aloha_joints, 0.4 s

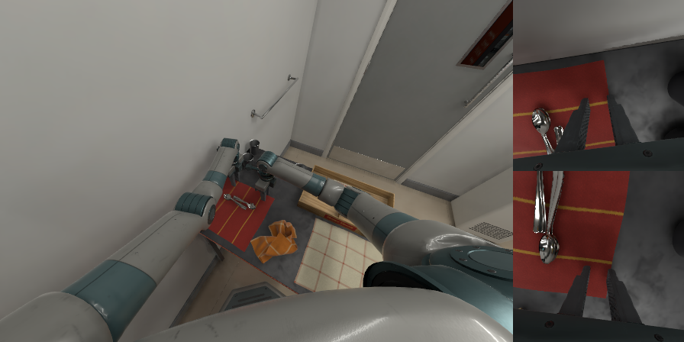R joints 38 24 -55 89 44 -94 -1, 580 -158 821, 0 0 -100, 75 -66 0, 28. L joints 47 -16 -17 39 2 -88 72, 702 -20 821, 0 0 -100, 76 -66 0, 30. Torso joints 870. Base. Head -12 50. Camera 132 -18 1590, 62 -13 -77, -21 -98 0
[0.815, -0.281, -0.293, 0.685, 0.028, -1.535, 1.257, 0.23, 0.667, 0.426, -0.964, 1.553, 0.767, -1.643, -0.016, 0.22, 0.870, 0.000, 0.000, 0.000, -0.209, 0.877]

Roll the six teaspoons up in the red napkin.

[0.822, -0.284, -0.291, 0.648, 0.028, -1.504, 1.257, 0.23, 0.661, 0.423, -0.967, 1.538, 0.760, -1.627, -0.022, 0.22, 0.870, 0.000, 0.000, 0.000, -0.209, 0.877]
